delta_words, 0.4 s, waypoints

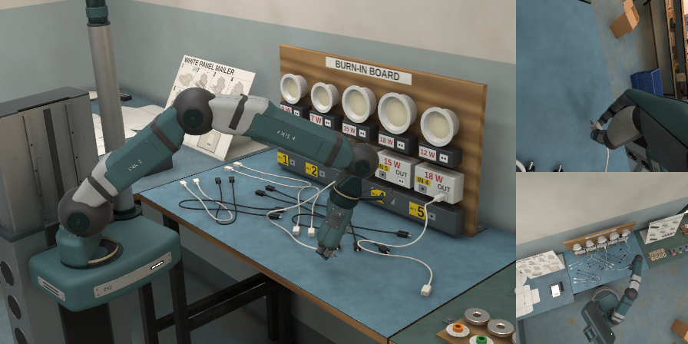R 121 754 1363, -8 82 56, -55 43 -72, 0, tips 15 37 124, 16 59 126, 6 45 64. Base. Camera 802, -2 38 93, 100 5 0

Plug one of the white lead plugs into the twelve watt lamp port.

R right 14 up 2 away 9 tipaway 8 ccw 35 tipright 18t502518493i503482493m500500500 B500500500
